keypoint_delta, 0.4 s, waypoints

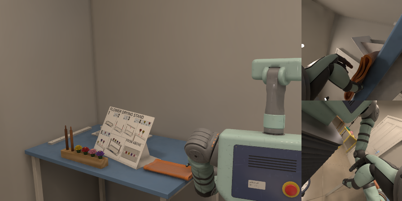R 472 651 1297, -25 96 -10, -94 -26 -20, 15, tips 13 20 104, 13 59 105, 6 36 62. L 188 719 1570, -88 46 11, 42 86 -29, 33, tips 13 -8 104, 13 -71 105, 5 -37 62. Base. Camera 746, -1 21 98, 100 2 0

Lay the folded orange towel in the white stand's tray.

R500500500504501501495499499t500500500i500500500m500500500 L488493507498494503502502501t500500500i500500500m500500500 B500500500
